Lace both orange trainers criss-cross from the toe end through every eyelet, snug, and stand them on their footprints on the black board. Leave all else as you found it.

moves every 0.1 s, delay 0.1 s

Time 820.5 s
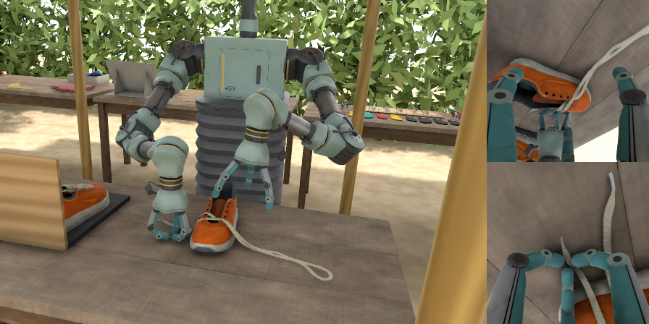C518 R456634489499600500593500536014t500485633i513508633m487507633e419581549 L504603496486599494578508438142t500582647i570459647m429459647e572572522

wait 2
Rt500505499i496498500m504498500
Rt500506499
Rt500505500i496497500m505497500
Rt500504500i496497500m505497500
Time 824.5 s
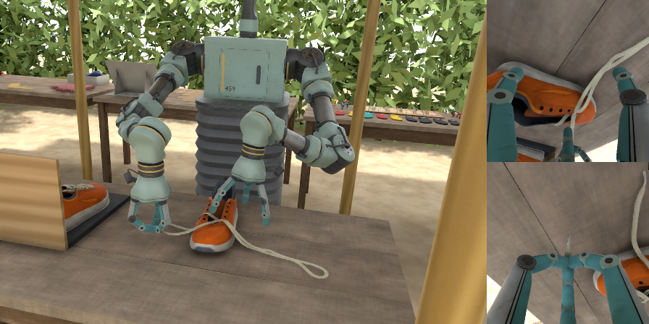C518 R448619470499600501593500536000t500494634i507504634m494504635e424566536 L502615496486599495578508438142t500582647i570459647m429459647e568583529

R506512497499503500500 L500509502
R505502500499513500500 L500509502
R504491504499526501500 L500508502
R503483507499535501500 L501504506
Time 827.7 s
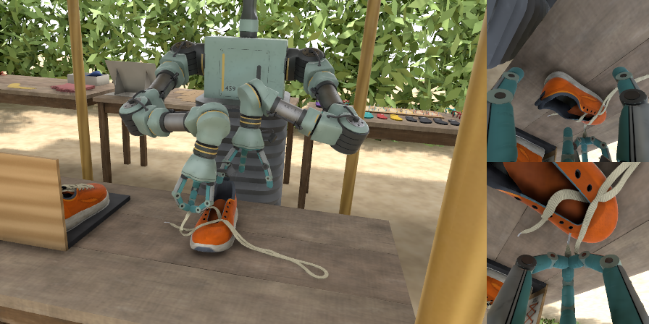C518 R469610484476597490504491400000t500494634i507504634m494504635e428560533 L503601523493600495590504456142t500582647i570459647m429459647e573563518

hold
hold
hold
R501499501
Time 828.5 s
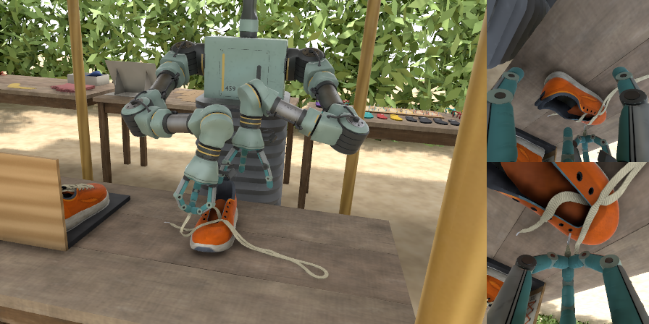C518 R469611484475596490506491401000t500494634i507504634m494504635e429561533 L503601523493600495590504456142t500582647i570459647m429459647e573563518

R502502502
R503502502
R503502503
R503502503
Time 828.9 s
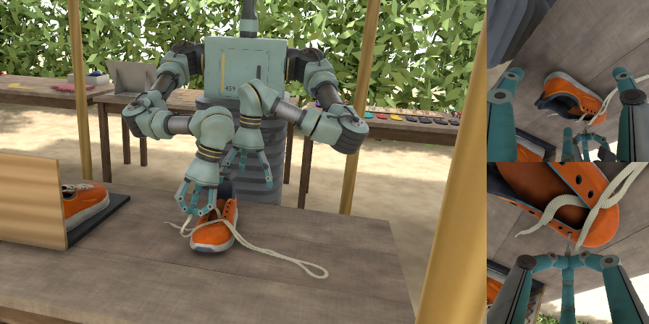C518 R470612484475596490506491401000t500494634i507504634m494504635e429562533 L503601523493600495590504456142t500582647i570459647m429459647e573563518

R502501503
hold
hold
hold
R501499501 L501510498500498500500
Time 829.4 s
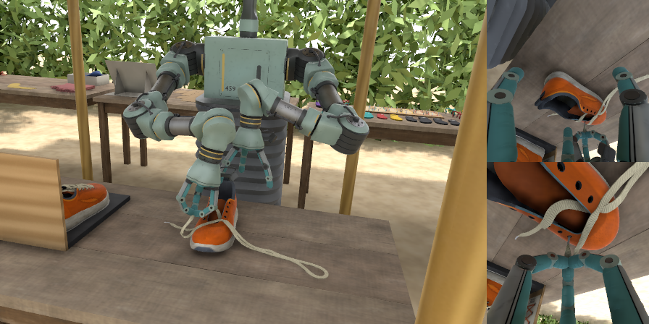C518 R471613485475596490505491401000t500494634i507504634m494504635e430562533 L503601523493600495590504456142t500582647i570459647m429459647e573563518

L502521495500495501500
R501500502 L502531496
R500500502499500499500 L501533498e502536521
R500500503 L500529501e499532520
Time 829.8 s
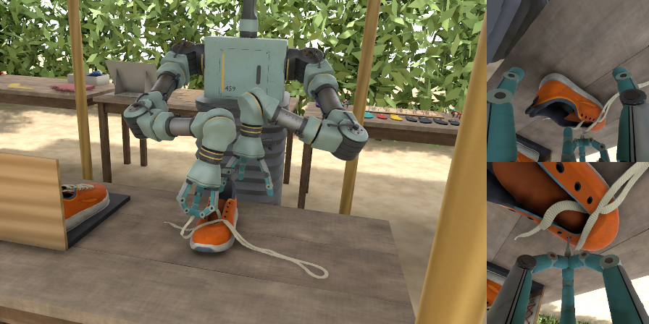C518 R471614485475596490505491401000t500494634i507504634m494504635e430562533 L504608521492600495591505459142t500582647i570459647m429459647e574568521

R500500502 L500523501e499526517
R501499502499500499500 L500518501e499521515
L500517501e499519514
R501500502499501499500 L500518501e498518514
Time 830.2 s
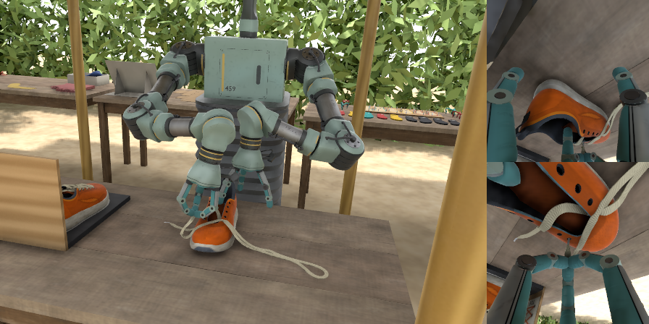C518 R471614485476596489505490401000t500494634i507504634m494504635e429563534 L504616521492600495591505460142t500582647i570459647m429459647e575578527

R500500502499501499500 L500517501e498517513
R500501503498501497500 L500513501e498514511
R501502503498501496500 L500509501
R501502503497501495500 L499504501
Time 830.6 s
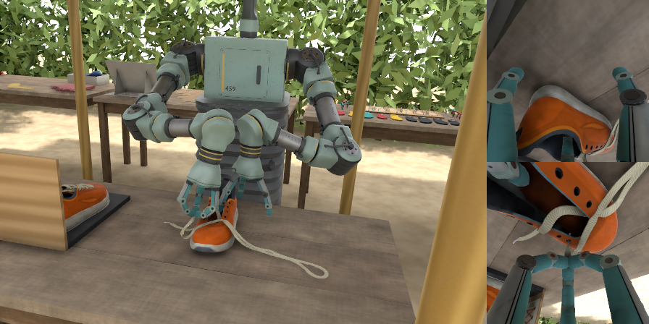C518 R471615485478597488504488401000t500494634i507504634m494504635e429564534 L504622521492600495591505460142t500582647i570459647m429459647e575583531

R502502503497501494500 L499502501m499501500
R502502503497501494500
R502503504498501495500
R502501503498501497500
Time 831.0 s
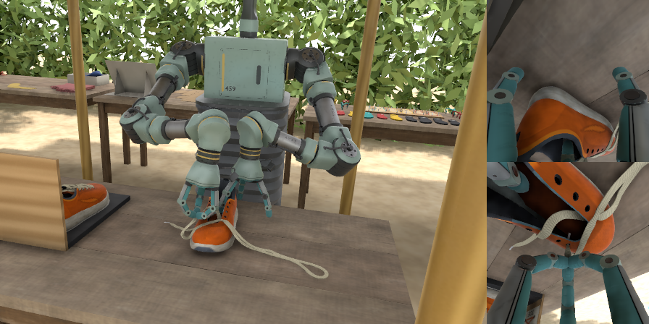C518 R472616486484597485502485401000t500494634i507504634m494504635e426567537 L504623521492600495591505460142t500582647i570459647m429459647e575585532

R501500502
hold
hold
hold
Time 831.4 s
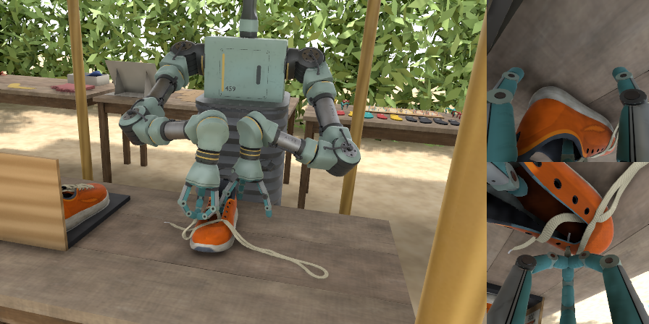C518 R473617486485597483501483401000t500494634i507504634m494504635e425569538 L504623521492600495591505460142t500582647i570459647m429459647e575585532

hold
R501499502
R501500502
R502500503
R502501503
Lm498501500
L500498501
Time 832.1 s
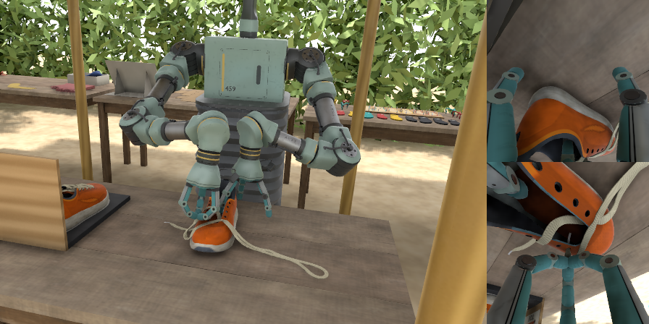C518 R473617487485598483501483401000t500494634i507504634m494504635e426569538 L504623521492600495591505460142t500582647i570459647m429459647e575585532

L500494501
L500488501
R501499501 L500483501
L500481501m500500499
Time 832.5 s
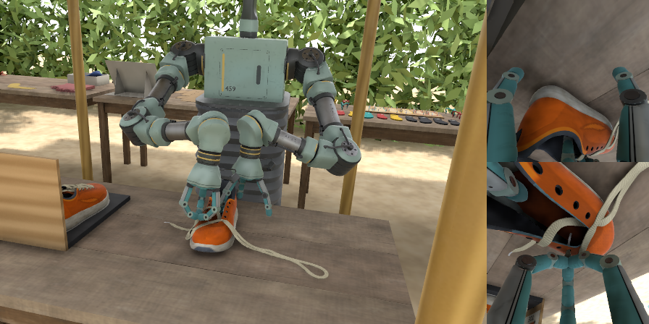C518 R473617487485598483501483401000t500494634i507504634m494504635e426569538 L504622521492600495591505459142t500582647i570459647m428459647e575584531

R502500502 L500481501
R502500503 L500481501
R502501503 L500481501
R502501503 L500480501e498485489
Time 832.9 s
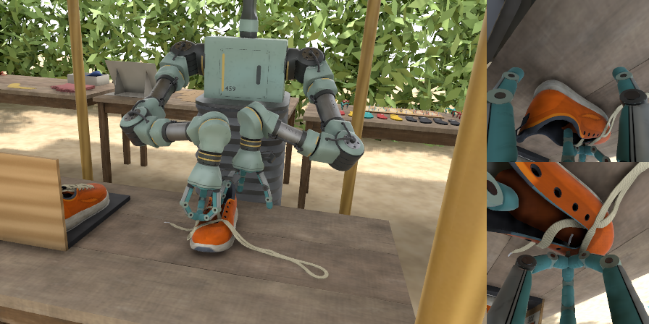C518 R474618487485598483501483401000t500494634i507504634m494504635e426569538 L504615521492600495591505460142t500582647i570459647m428459646e575578526

L500477501m501500501e498481488
R501499502 L499472502e497477486
L498469504500503500500e496472484
L496469506500505500500e494473484
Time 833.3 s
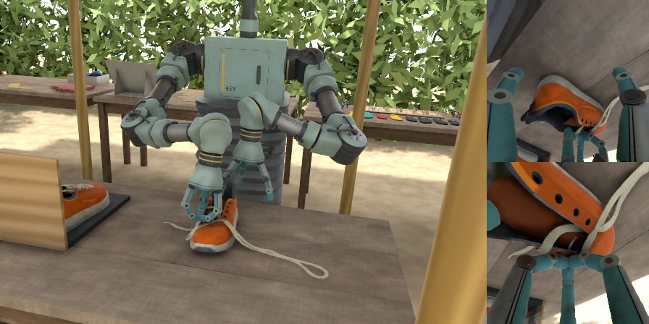C518 R475618487485598483501483401000t500494634i507504634m494504635e427570538 L504608521492600495591505460142t500582647i570459647m428459646e574571522

L496477506e495481489
L497487504501503500500
hold
hold
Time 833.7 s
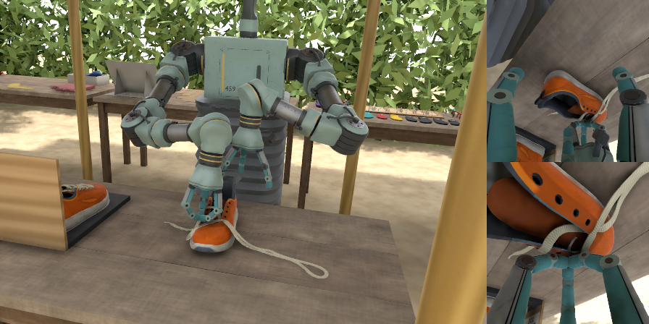C518 R475618487485598483501483401000t500494634i507504634m494504635e427570538 L503600523492600495589505456142t500582647i570459647m429459647e573563518

hold
R500498501m509495493
R499497501t500503496i495497495m505497495
Rt500496498i501501498m498501497
Rt500492498i506504498m493503498
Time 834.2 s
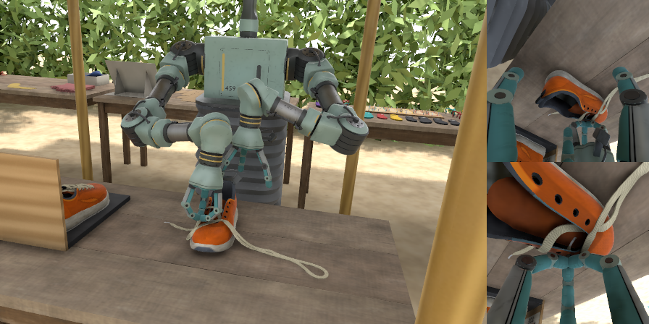C518 R475618487485598483501483401000t500494634i507504634m494504635e427570538 L503600523492600496589505455142t500582647i570459647m429459647e573563518

R500498501t500492500m493504499
R500497500t500495500i505503500
R500493500
R499490500
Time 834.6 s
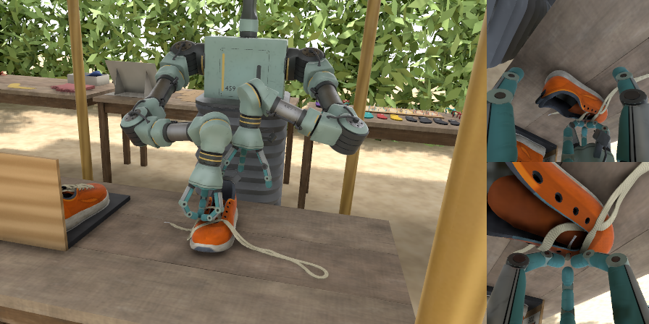C518 R474618487485598483501483401013t500485633i512507632m488507633e427569538 L503600523492600496589505455142t500582647i570459647m429459647e573563518

R499487501
R498486501e500495497
R496477500
R493469498
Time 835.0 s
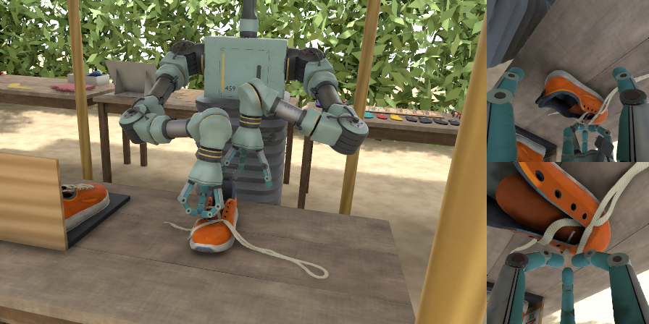C518 R474615487485597483501483401014t500485632i513508632m487507633e426567537 L503600523492600496589505455142t500582647i570459647m429459647e573563518

R490461497
R490462497
R493472498
hold
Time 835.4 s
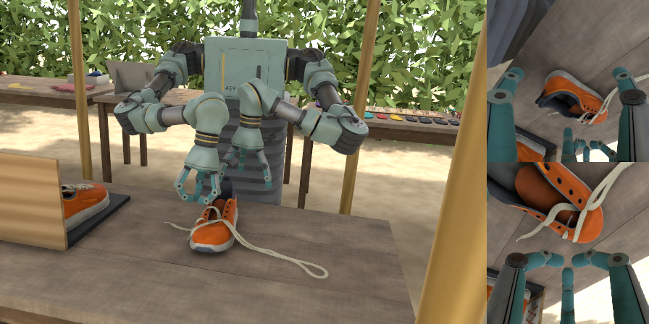C518 R471604486485597483501483401014t500485632i513508632m487507633e422559534 L503600523492600496589505455142t500582647i570459647m429459647e573563518

R499495501
hold
hold
Rt500492500i507504500m493504500
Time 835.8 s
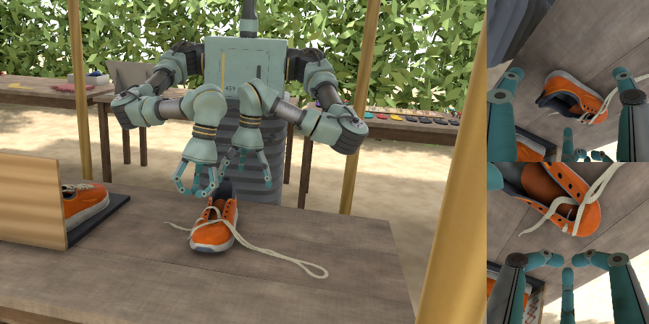C518 R471600485485598483501483401014t500485632i513508632m487507633e421556533 L503600523492600496589505455142t500582647i570459647m429459647e573563518

Rt500484501i514508500m486509500
Rt500482506i520512510m480512510
Rt500477513i520512513m480512513
Rt500474512i523513511m477513511
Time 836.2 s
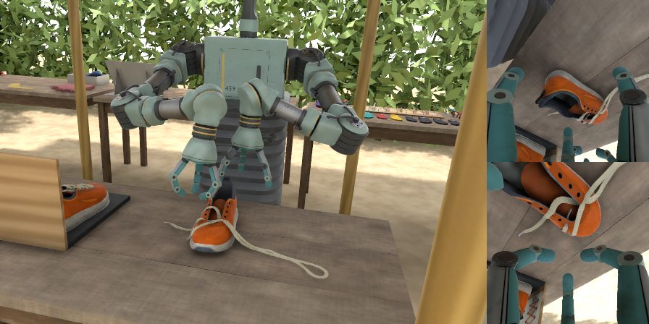C518 R470600485485598483501483401050t500468637i529517638m471517639e421556533 L503600523492600496589505455142t500582647i570459647m429459647e573563518

Rt500471507i524514505m476514505
Rt500472502i525514502m475514502
Rt500476500i520512501m479512501
Ri516509500m484509500
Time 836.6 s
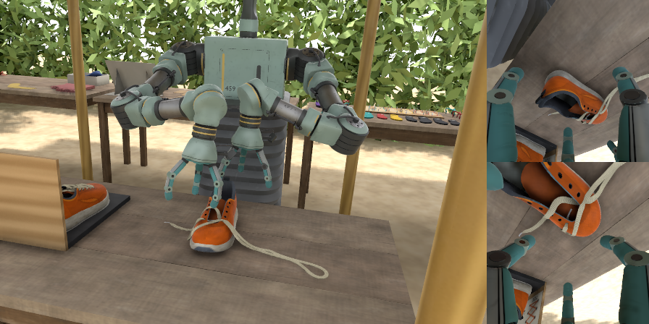C518 R470600485485598483501483401120t500432648i559534647m441534647e421556533 L503600523492600496589505455142t500582647i570459647m429459647e573563518

Rm491505499
R496498505501497501500t500495499 L507499494
R488496514503490503500 L521499480501499502500
R481495523506484505500e482497505 L534499465502498504500e536513517
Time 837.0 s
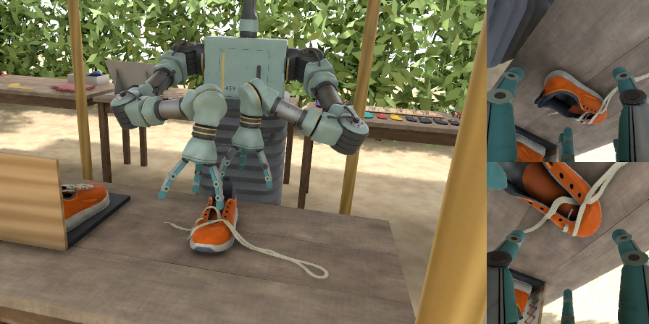C518 R470600486485598484503484401142t500419647i571541647m429541647e421556533 L503600522492600496589505455142t500582647i570459647m429459647e573563518

R479495530507480507500e478495506 L539500454503497505500e537516520
R485495534508480507500e481490504 L535500448503497505500e526516518
R493496537508479507500e486482500 L527501443503496505500
R503497536508480506500 L515500441503496505500
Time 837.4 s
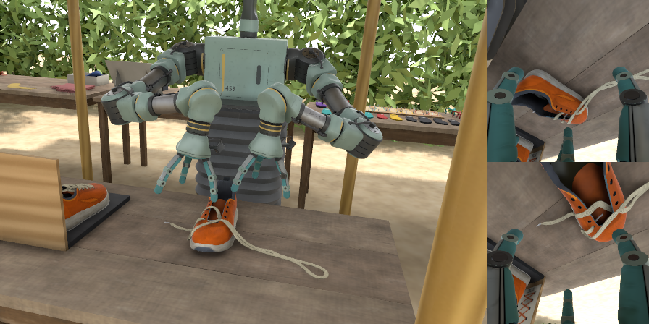C518 R464599496481597488525493404142t500418646i571541647m429541647e414554535 L515601506487599499590512458142t500582647i570459647m429459647e585567523

R514499534509480506500 L500501440503497505500
R523499530509480506500 L484500442503497505500
R530499525509480506500 L470500447502497505500e447502485
R533500522509479505500e534490486 L459500453502497505500e437500485
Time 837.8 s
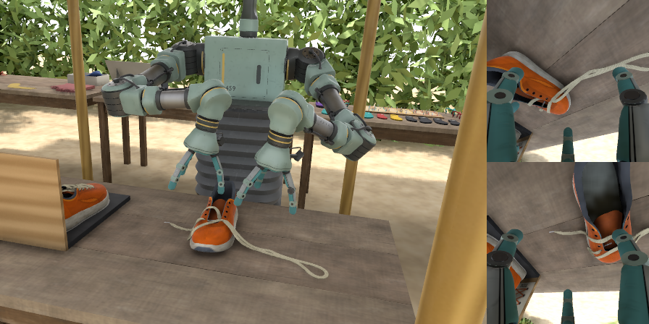C518 R469599507477597492548504412142t500418646i571541647m429541647e415548533 L514601485481598504591519463142t500582647i570459647m429459647e580569523

R535500519510480505500e538490486 L451500459502497505500
R536500517510480505500 L446499464503497505500
R537500515510480504500e543492489 L443498469503497505500
R532507512508483503500e536498493 L449504477502497504500
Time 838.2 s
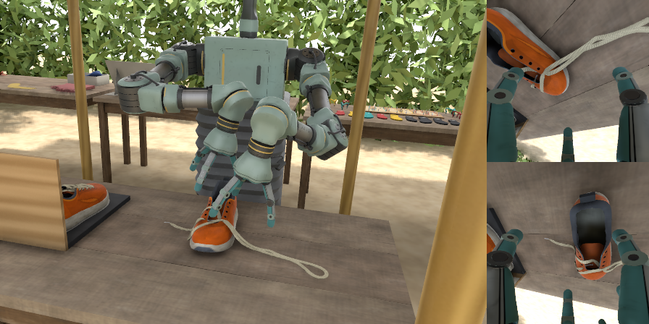C518 R481600513472596497566517427142t500418646i571541647m429541647e427544528 L498602471474596507591526467142t500582647i570459647m429459647e560568518

R519519507505489502500e523512499 L465516488
R507531503e509530506 L482529497
R499538501 L493537502
R498535500 L497534503
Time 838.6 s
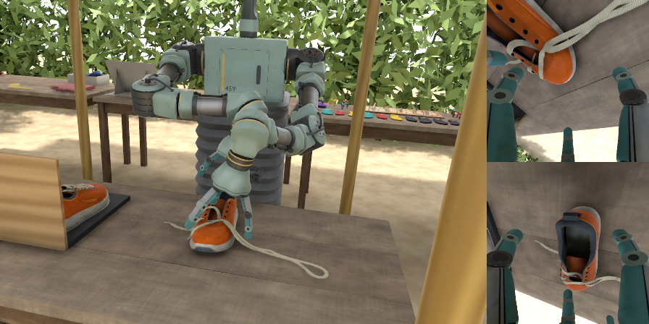C518 R487607515470595500575523438142t500418646i571541647m429541647e436546526 L487608467472596509590529469142t500582647i570459647m429459647e544565518

R498525500 L498525503
R499515501 L498514502
R499509501 L499509502
R499507501 L499507502
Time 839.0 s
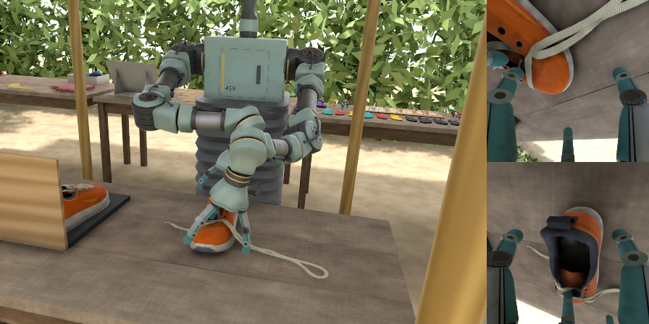C518 R487615514470595500575523438142t500418646i571541647m429541647e436555529 L486617467472596508590529469142t500582647i570459647m429459647e543569520

R499508501 L499507502
R498507501 L499506502
R497506502 L498506502
R497506502 L497505502
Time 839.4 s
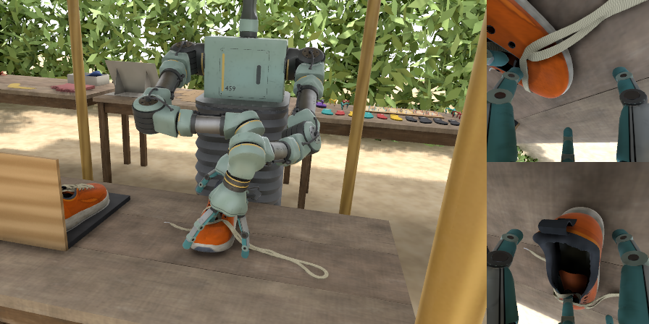C518 R486618514470595500575523437142t500418646i571541647m429541647e436558530 L486620467472596508590529469142t500582647i571459646m429459647e542570521

R497506502 L496505502
R497505502 L497504502
R497503501 L498502502
Rm502499501
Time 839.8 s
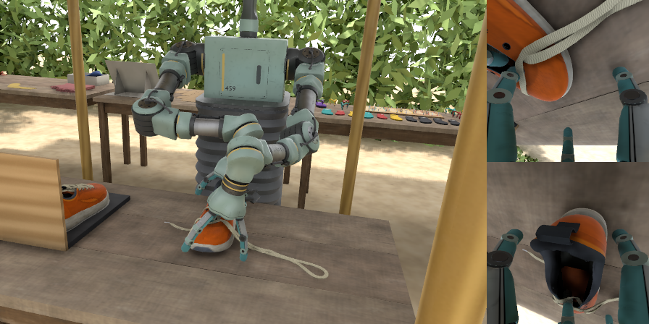C518 R485620515470595499575523437142t500418646i571541647m428542646e435560531 L485622467472596508590529469142t500582647i572459646m429459647e541570521

Li499500501
hold
R500499501 Li498501501
Li498501501
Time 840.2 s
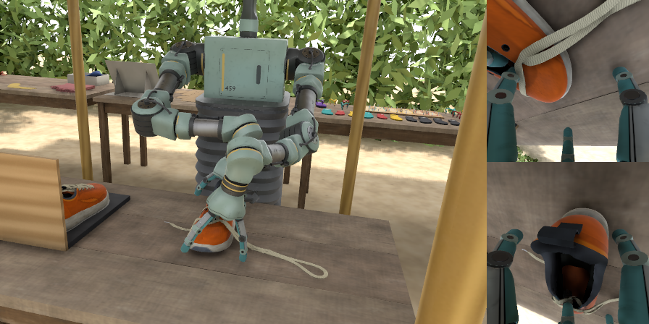C518 R485621515470595499575522437142t500418646i571541647m428541646e435560531 L485622467472596508590529469142t500582647i572458646m429459647e541570521

hold
Rm503499501
hold
Li498502501
hold
R499500500e500507503 L500499502
R499501498 L500500502
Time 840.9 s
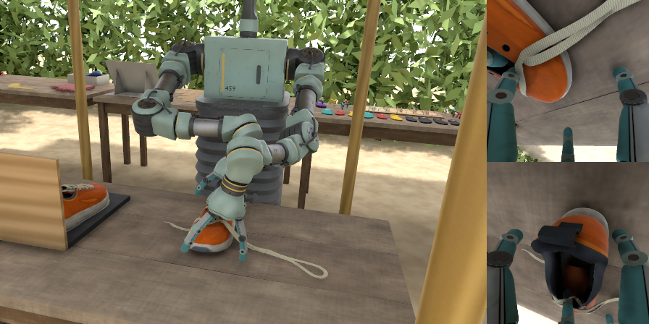C518 R485620515470595499575522437142t500418646i571541647m428541646e435560531 L485622467472596508590529469142t500582647i571458646m429459647e541570521

R499501497
R498501496 L500501502i498502501
R498501496 L500501502
R498502495m501501500 L500501502
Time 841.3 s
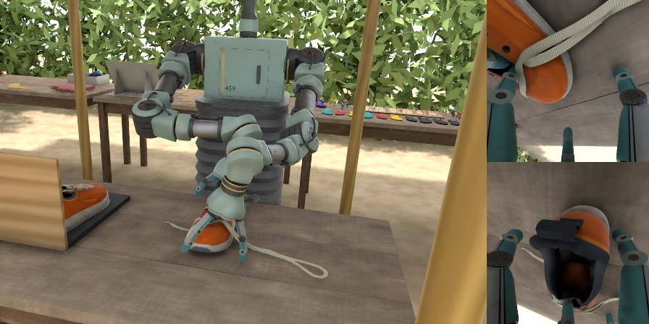C518 R485621513470595499575522437142t500418646i571541647m430540647e435561532 L485623467472596508590529469142t500582647i571459647m429459647e541570521

R499502495 L500501504
R499501495 L500501505500500500500
R499502497498499500500m500502500 L500502505502500500500i499502501
R499504499495499500500m500503500 L500504503505501499500
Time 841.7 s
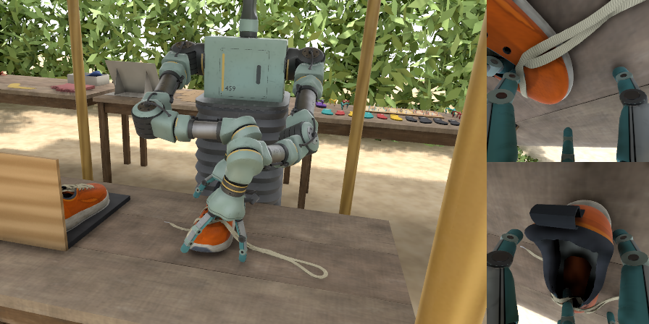C518 R485621512470595499575522437142t500418646i571541647m431538647e435562532 L485623468471595509590530469142t500582647i569459647m429459647e541571522

R499504501493499500500m498505499 L499503502507501498500
R500502501492499499500 L500502502507502497500i502501500
R501500501494499497500m498506498 L502499503505501495500i503501499
R503499501495498495500m497506498 L504497503503501493500
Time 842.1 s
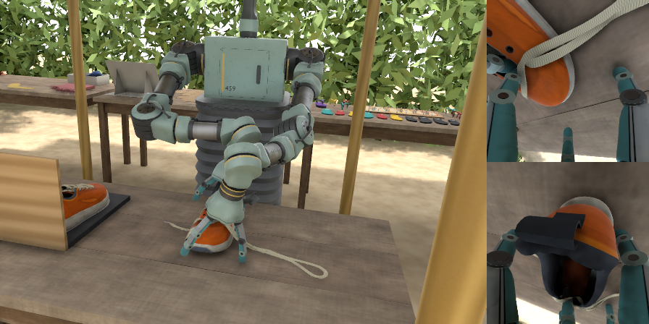C518 R484622511471595490575517436142t500418646i571541647m431538648e434563533 L485624468474595517591531471142t500582647i568460648m429459647e536566520

R505498501496498493500 L506496504502501492500i504501499
R505497501496498493500m497507497 L506495503501502492500i505501499
R505496500497499493500m497507497 L506494503501501492500i505500498
R505495500497499493500m496507497e492512508 L505493503500501492500i506500498
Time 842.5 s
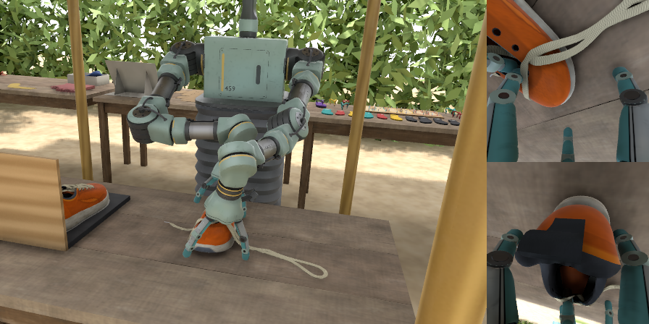C518 R486622511477596485577508437142t500418646i571541647m431539648e431566535 L486623468482596520593524471142t500582647i568460648m429459647e532561519

R504494500497499493500m495507497e492512508 L505493504500501492500i506499497
R504493500497498493500 L505492504500501493500i507499497
R503491500498499495500 L504491504500501495500i507498497
R503489500499499497500m495506497 L503488504499501496500
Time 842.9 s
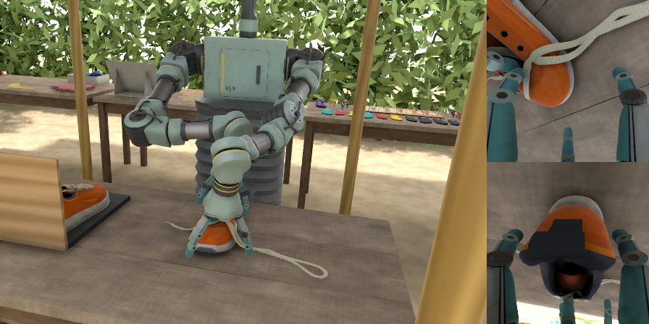C518 R487621512485597482578500437142t500418646i571541647m431541647e428570537 L488621468490597521594516470142t500582647i569461648m429459647e528556518

R502487500m494506497 L502488505i508497497
R502487500499499499500m493505496 L502487505i508496497
R501486500 L502487505i508495496
R501486500499500499500 L502486504500500499500
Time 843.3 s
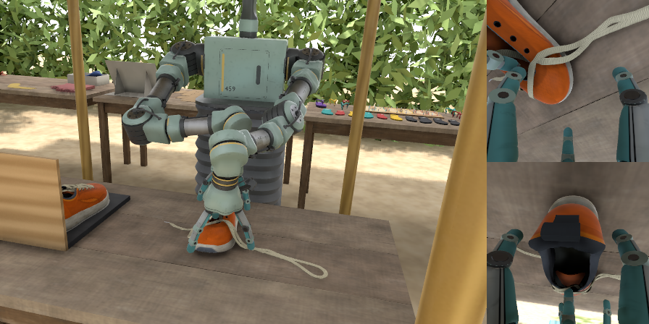C518 R488618512488597481578498438142t500418646i571541647m432541648e427568537 L489618468493598520594513470142t500582647i570462648m429459647e528556518

R502483500500500499500m492506496 L503483505i508494496
R504480500m491506495 L504480505i508495496
R506478500 L506478506i509495495
R507478500e506485492 L506479505i510495495
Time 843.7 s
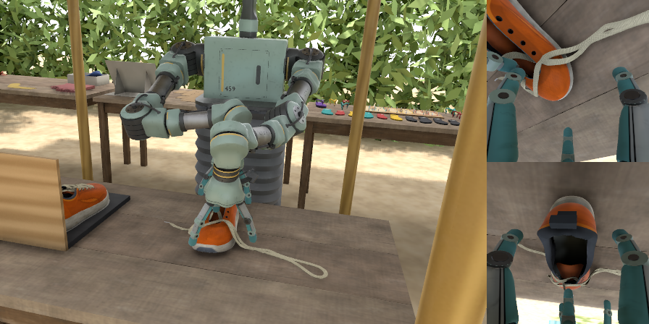C518 R489613512489598482578497438142t500418646i571541647m431541647e427564535 L489613469494598520595512470142t500582647i569460648m429459647e530556517

R505483500m491506495 L505484505
Li511494495
Li510495495
Rm491507495 Li511495494
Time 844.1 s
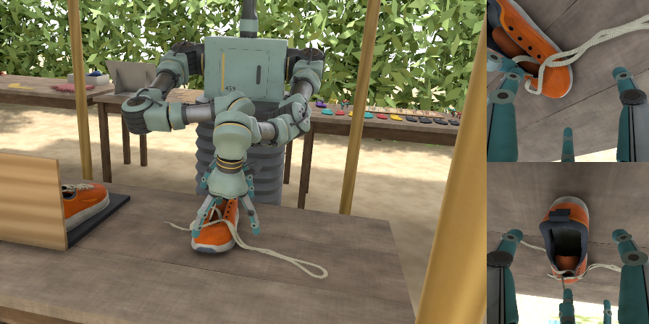C518 R490608512489598482578497438142t500418646i571541647m430540647e428559532 L491608469494598520595512470142t500582647i570459647m429459647e532556517

hold
R501497498m490507495 L501497503
R505493496 L505493502
R509489494m491507495 L509489500i512495494
R512486493499499500500 L513486499
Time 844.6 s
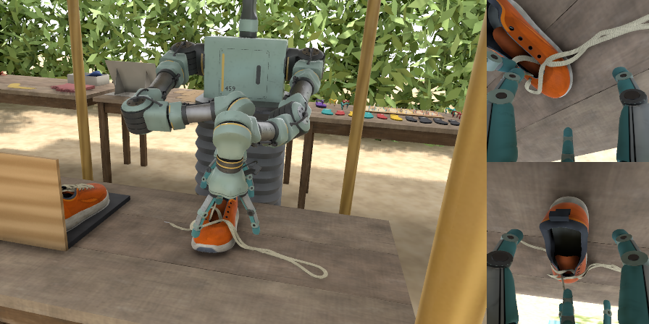C518 R490608512489598482578497438142t500418646i571541647m429540647e429559532 L491608469494598520595512470142t500582647i569459647m429459647e532556517

R514485493m491508494 L515485498500500501500
R514485493 L515485498i513495493
R515484492m490508494 L516485499
R518486494499499500500m490508494 L519486500500499500500i513494493
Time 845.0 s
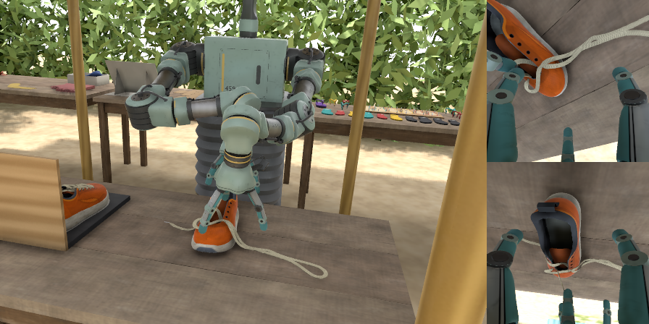C518 R495604510489598481579497438142t500418646i571541647m430540647e433555530 L496604467494598520595512470142t500582647i570459647m429459647e536555515

R522488496499498499500e521496496 L524488501500499499500
R525490497e522500498 L526489502i514494494e526497495
R526490497e523501498 L528490503500499499500i514494493e530495494
R526491497499499499500 L528490503500499499500e532492494
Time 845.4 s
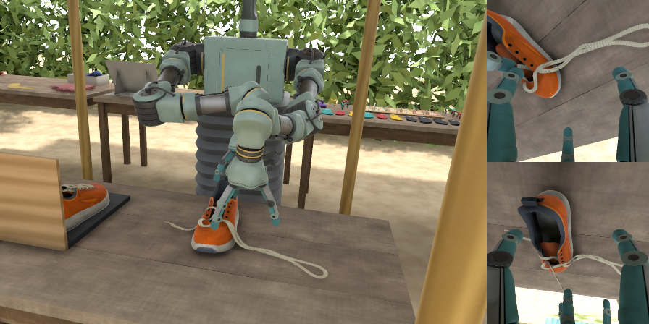C518 R501600509490598481579496439142t500418646i571541647m430540647e439552528 L503600465495598520595511471142t500582647i570459647m429459647e542554514

R527491497499498498500m489508493 L529490503500499499500i514494493e531491495
R530490497m489508493 L532490503500499498500e533489496
R533490497500498498500 L535489503500499498500e536486497
R536489496500498498500m489509493 L538489503500499498500i514494492
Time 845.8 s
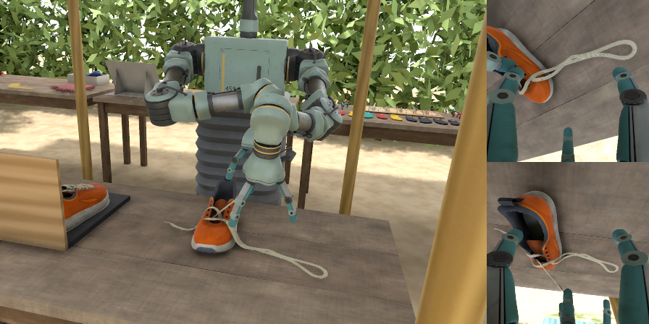C518 R511598508492598481580495441142t500418646i571541647m430540647e447551527 L513598465496598519596509472142t500582647i570459647m429459647e554552512

R537490496499497497500 L540489503500499498500
R537490496499497497500 L540489502500499498500
R536492497499497497500m488510493 L539492502500499498500i515494491e529489501
R530504497 L532504503500499498500
